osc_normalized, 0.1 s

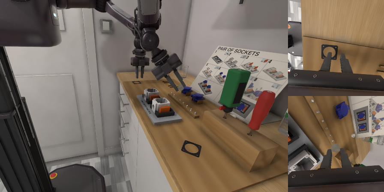R 564 -226 125, 54 -34 -77, 69 -33 64, 22. L 543 181 50, 0 0 -100, 100 1 0, 23. Base. Camera 220 -673 317, 36 84 -41, 93 -37 5

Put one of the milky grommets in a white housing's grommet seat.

[-0.099, 0.041, -0.026, 0.160, -0.113, -0.123, 1.00, 0.000, 0.000, 0.000, 0.000, 0.000, 0.000, 0.58, 0.000, 0.000, 0.000]
